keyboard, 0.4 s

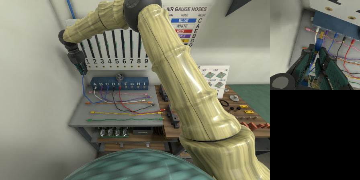R -383 407 620, 0 100 7, 100 0 4, 14. Base. Camera 1564, 0 70 72, 100 0 0

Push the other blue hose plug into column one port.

> d1 f17 w33 e1 x13
